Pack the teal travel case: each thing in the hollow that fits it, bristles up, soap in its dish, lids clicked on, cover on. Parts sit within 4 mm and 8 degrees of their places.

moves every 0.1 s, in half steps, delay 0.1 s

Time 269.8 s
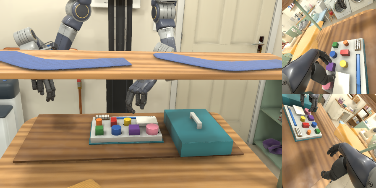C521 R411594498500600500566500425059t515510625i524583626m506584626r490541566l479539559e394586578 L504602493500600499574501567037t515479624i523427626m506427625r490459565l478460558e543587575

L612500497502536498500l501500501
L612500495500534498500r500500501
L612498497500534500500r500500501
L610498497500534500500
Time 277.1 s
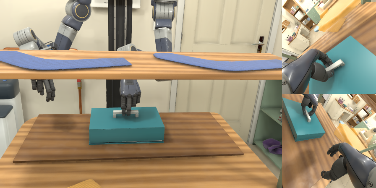C521 R411594498500600500566500425059t515510625i524583626m506584626r490541566l479539559e394586578 L490608494502600499486501599012t515468624i524441626m506441625r490457556l478458551e533588576

Lt500503500i500497500m500497500
L502494502t500504500i500496500m500496500
L502484502t500511500i500487500m500488500r500502504l500500503
L502460502t500513500i500484500m500485500r500501504l500501503e504490476
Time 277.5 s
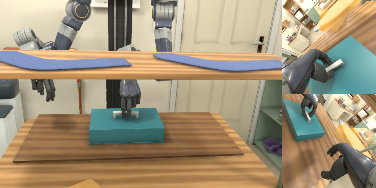C521 R411594498500600500566500425059t515510625i524583626m506584626r490541566l479539559e394586578 L490608494502600499486501599018t515471624i524438626m506438625r490457556l478458551e533588575

L503436505r500502507l501502506
L512418512l500501503
L524412525r500500504
L543428544r500500502l500500502
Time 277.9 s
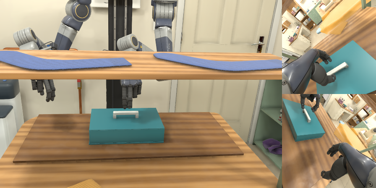C521 R411594498500600500566500425059t515510625i524583626m506584626r490541566l479539559e394586578 L492592496502600499486501599046t515484624i524422626m506423625r490460563l478460556e533585568

L562454562r500500502
L571478571r500500502
L570494573r500500502l500500502
L560500561
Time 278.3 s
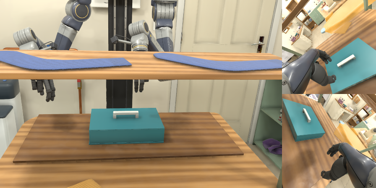C521 R411594498500600500566500425059t515510625i524583626m506584626r490541566l479539559e394586578 L503584507501600499486502599047t515484624i524422626m506423625r490459565l478460558e536588574

L547500547
L526500527l501501501
hold
hold
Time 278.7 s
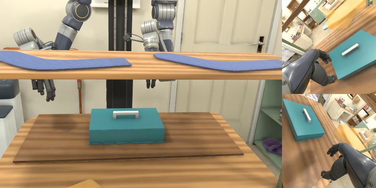C521 R411594498500600500566500425059t515510625i524583626m506584626r490541566l479539559e394586578 L513584517501600499486501599047t515484624i524422626m506423625r490459566l478461559e537592585

L502500502
hold
hold
hold
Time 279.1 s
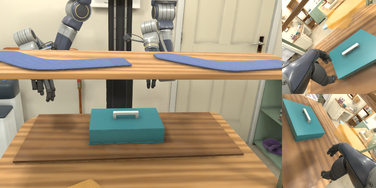C521 R411594498500600500566500425059t515510625i524583626m506584626r490541566l479539559e394586578 L513584517502600499486501599047t515484624i524422626m506423625r490459566l479461560e537592585

hold
hold
hold
hold
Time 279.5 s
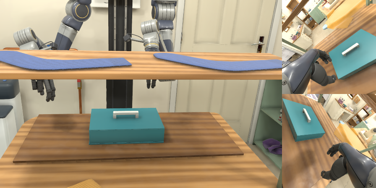C521 R411594498500600500566500425059t515510625i524583626m506584626r490541566l479539559e394586578 L513584517502600499486501599047t515484624i524422626m506423625r490459566l479461560e537592585

hold
hold
hold
hold
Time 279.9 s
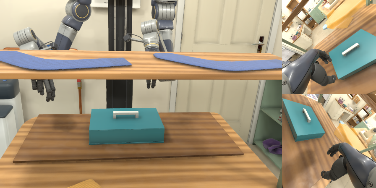C521 R411594498500600500566500425059t515510625i524583626m506584626r490541566l479539559e394586578 L513584517502600499486501599047t515484624i524422626m506423625r490459566l479461560e537592585

done
